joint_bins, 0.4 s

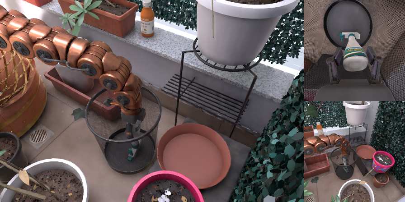R joints 38 35 -5 -1 0 27 3, 682 -365 160, 2 4 -100, 53 85 4, 68. Torso joints 96. Camera 651 -895 919, 12 65 -75, 98 -20 -1

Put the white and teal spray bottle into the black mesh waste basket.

129 115 128 137 134 128 128 203 128
